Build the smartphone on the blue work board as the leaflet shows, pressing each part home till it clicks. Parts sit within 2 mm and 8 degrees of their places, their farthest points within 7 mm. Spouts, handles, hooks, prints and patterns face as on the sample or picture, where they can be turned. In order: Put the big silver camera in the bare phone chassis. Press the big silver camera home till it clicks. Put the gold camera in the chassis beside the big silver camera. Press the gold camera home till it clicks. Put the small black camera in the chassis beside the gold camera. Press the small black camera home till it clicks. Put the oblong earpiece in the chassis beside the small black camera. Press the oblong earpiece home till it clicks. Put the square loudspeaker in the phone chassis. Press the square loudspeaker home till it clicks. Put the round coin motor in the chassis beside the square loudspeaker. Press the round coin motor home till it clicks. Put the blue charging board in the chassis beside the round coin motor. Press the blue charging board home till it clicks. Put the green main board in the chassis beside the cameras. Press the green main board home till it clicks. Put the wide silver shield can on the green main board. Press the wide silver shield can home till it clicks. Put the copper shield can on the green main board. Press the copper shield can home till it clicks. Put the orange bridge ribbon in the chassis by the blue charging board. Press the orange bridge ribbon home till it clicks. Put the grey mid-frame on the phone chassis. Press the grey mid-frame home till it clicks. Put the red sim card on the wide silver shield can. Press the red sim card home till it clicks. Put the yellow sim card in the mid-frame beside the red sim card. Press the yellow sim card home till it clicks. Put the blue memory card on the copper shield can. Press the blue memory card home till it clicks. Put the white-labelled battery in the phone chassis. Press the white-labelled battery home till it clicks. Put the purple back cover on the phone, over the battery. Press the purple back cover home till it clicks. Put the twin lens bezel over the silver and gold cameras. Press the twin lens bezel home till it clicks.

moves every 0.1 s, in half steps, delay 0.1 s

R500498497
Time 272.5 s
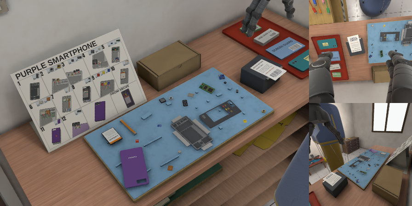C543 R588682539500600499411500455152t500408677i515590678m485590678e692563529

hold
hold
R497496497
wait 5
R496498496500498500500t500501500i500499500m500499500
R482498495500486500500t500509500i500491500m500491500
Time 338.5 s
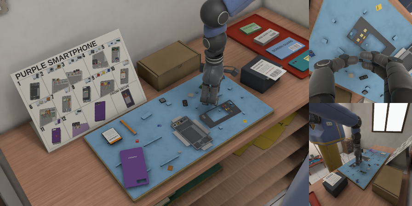C543 R535745511501600500455501411004t500484659i515507658m485514661e620614557

R415502443501536501500e409518482
R422508444499534501500e417522479
R431510450499532501500
R450512465501522501500
R471512478501512501500
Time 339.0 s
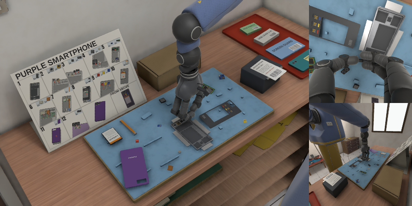C543 R515748497501600501430501429004t500484659i515507658m485514661e597619551

R488506490
hold
R500498497
hold
R500498497500502500500
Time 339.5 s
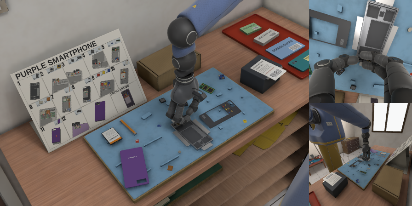C543 R513749496500600500429500430004t500484659i515507658m485514661e596621551

R500504497500504500500
R500510497500506500500
R500510497
R500506497
hold
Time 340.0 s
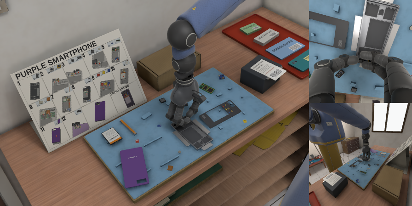C543 R513751496500600500426500433004t500484659i515507658m485514661e595623551

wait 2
Rt500502499m500496498
R499496499t500499500m500499500
R499494499t500498500i500502500m500502500
R500494497t500497500i500503500m500503500
Rt500495500i500509501m500506500
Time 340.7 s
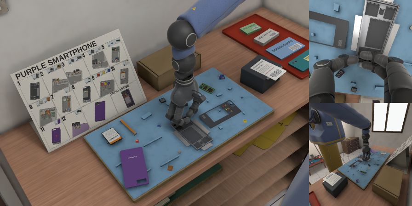C543 R513751496500600500426500433007t500482659i515509658m485515661e596622551

R503496497t500497500i500509501m500504500
R510494502494500494500
R517494503488500490500i500504501
R521498505486500488500
R521498505489500488500e510502504
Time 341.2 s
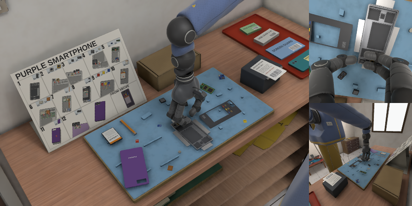C543 R517750497506600493426500433017t500479659i515518659m485519661e598623552

R513498502493500493500e504500502
R503502497e501502501
R500510494
R499516496
R499524496
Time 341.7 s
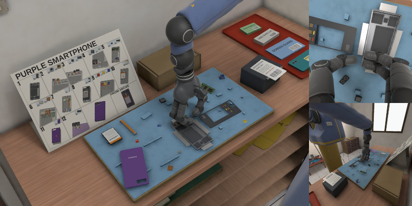C543 R518752497509599490426500432016t500479659i515518660m485518658e598624552

R500530497
R501530499m500503505
R503522503
R506504506i500501501m500506510
R507484507m500507511
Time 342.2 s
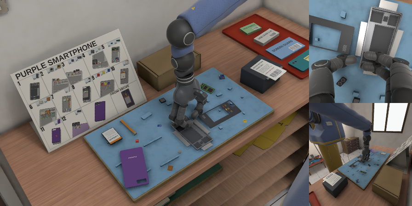C543 R518753497508599490427499432015t500479658i515518660m485516655e598625552

R506476503m500506510
R501474499m500505506
R500480494
Rm500498497
Rm500496496
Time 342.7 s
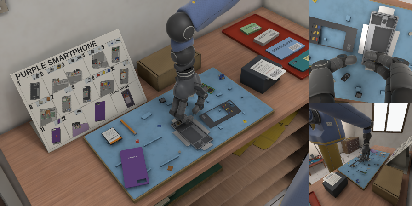C543 R518748497509599490426500432019t500479659i515519660m485522664e599622552

Rm500497496
R499498501500502500500t500497500i500504500m500502498
R487490512501506501500t500496500m500504499e499488499
R472482526503510503500i500504500e492464494
R456480547506516503500e480458488
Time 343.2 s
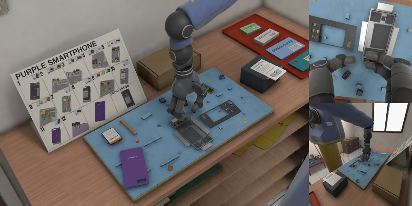C543 R515747501508599491423500436024t500476659i515522660m485523660e598618552

R440484565508522506500e483478491
R436492572508526506500e482500492
R435498570508526506500e479506492
R439502566511524506500e475510491
R445506561511522506500e475514491
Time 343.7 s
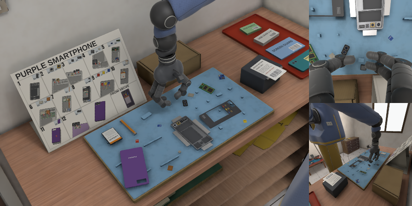C543 R498746520503600497411501455026t500475659i515523660m485523660e592615549

R459510541507516504500
R475510523506510503500
R490506510
hold
hold
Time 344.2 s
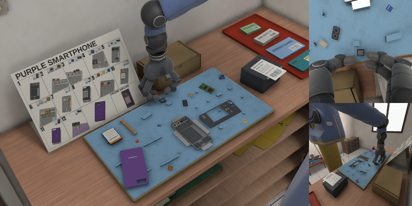C543 R492748527501600500407501463026t500475659i515523660m485523660e588618547

hold
R500506497
R500516497
R500518497
R500514497
